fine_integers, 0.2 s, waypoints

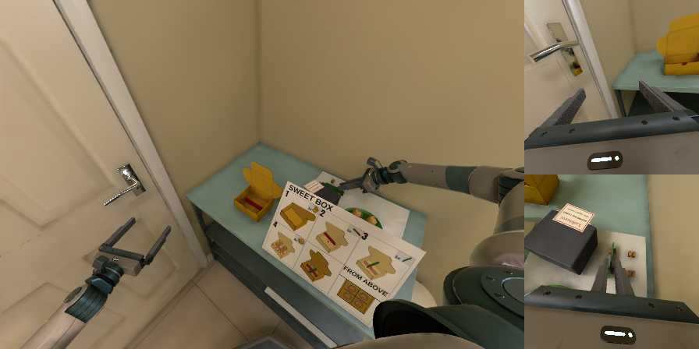R 614 -596 66, 55 36 -75, 55 -84 0, 15. L 625 238 131, 87 -46 -18, -48 -87 -11, 128. Base. Camera 132 -28 755, 69 -23 -69, -32 -95 0
61365,-59561,6607,-26521,-7905,-9926,1488,62530,23848,13073,21495,-6645,18389,12800,0,0,0

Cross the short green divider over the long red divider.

62454,-58872,5113,-26551,-7887,-9942,1488,62523,23841,13083,21474,-6640,18406,12800,3,-1,-2
